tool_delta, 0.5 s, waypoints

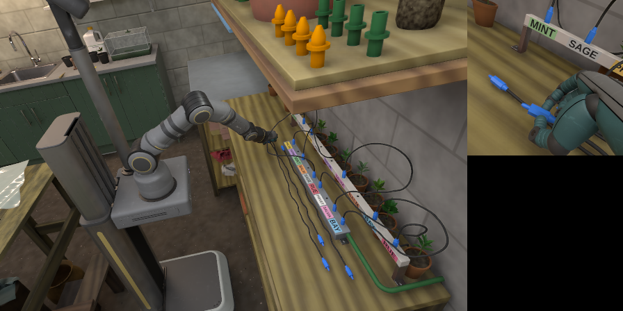R 69 783 1114, -4 90 44, 95 -10 29, 1, tips 15 28 90, 15 48 92, 6 36 56. Base. Camera 814, -8 60 80, 99 13 0

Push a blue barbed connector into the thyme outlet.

R494515459491463465499t503518488i504483487m500501496 B500500500
